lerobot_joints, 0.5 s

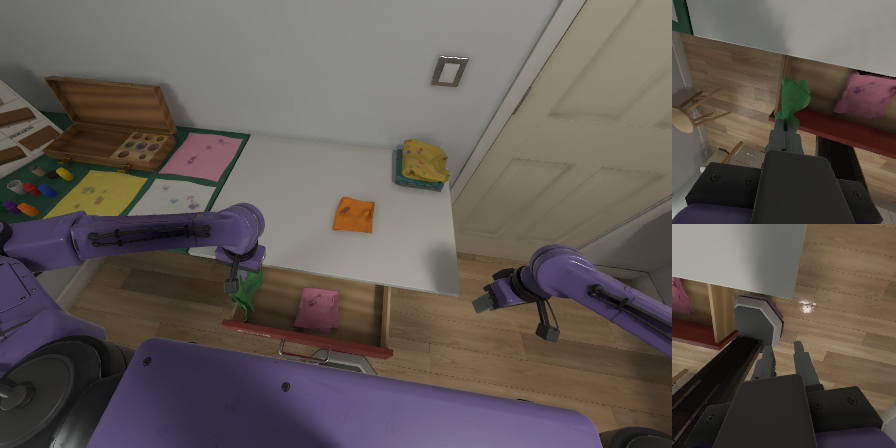R joints 75 93 81 131 -74 -82 43, 332 -323 907, -4 13 -99, 33 -93 -14, 28. L joints 85 72 72 136 -71 -111 102, 316 278 923, -11 24 -96, -4 -97 -24, 4. Torso joints 817. Base. Head 9 57. Camera 118 10 1519, 53 8 -84, 15 -99 0
{"right_j1.pos": 75.5, "right_j2.pos": 92.5, "right_j3.pos": 80.9, "right_j4.pos": 131.3, "right_j5.pos": -74.3, "right_j6.pos": -81.9, "right_j7.pos": 42.8, "right_grip.pos": 30, "left_j1.pos": 85.4, "left_j2.pos": 71.8, "left_j3.pos": 72.2, "left_j4.pos": 136.3, "left_j5.pos": -70.8, "left_j6.pos": -111.4, "left_j7.pos": 101.8, "left_grip.pos": 4, "t1.pos": 817.1, "forward.pos": 0.0, "left.pos": 0.0, "turn_left.pos": 0.0, "pan.pos": 8.6, "tilt.pos": 57.3}

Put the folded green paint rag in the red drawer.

{"right_j1.pos": 75.4, "right_j2.pos": 92.6, "right_j3.pos": 80.9, "right_j4.pos": 131.3, "right_j5.pos": -74.3, "right_j6.pos": -81.9, "right_j7.pos": 42.7, "right_grip.pos": 30, "left_j1.pos": 80.1, "left_j2.pos": 69.2, "left_j3.pos": 67.8, "left_j4.pos": 134.4, "left_j5.pos": -83.5, "left_j6.pos": -104.5, "left_j7.pos": 102.3, "left_grip.pos": 0, "t1.pos": 817.2, "forward.pos": 0.0, "left.pos": 0.0, "turn_left.pos": 0.0, "pan.pos": 8.6, "tilt.pos": 57.3}
